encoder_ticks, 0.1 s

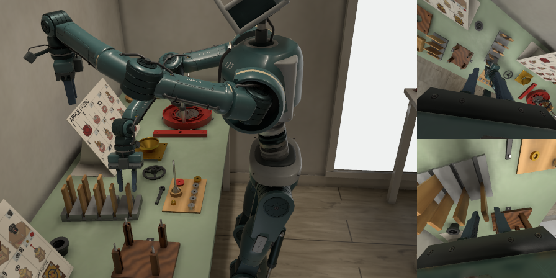R joints 84 -10 -116 58 -70 50 145, 467 152 125, -3 31 -95, -99 -10 0, 34. L joints 115 28 -95 59 -75 107 52, 559 221 495, 1 0 -100, 34 -94 0, 34. Torso joints 493. Base. Camera 28 1239 973, 12 -85 -51, -99 -12 -4
2999,1934,723,2704,1248,2613,3702,34,3360,2364,970,2714,1198,3270,2638,34,493,0,0,2048

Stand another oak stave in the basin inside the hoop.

2999,1934,723,2704,1247,2612,3702,0,3360,2364,970,2714,1198,3270,2638,34,493,0,0,2048
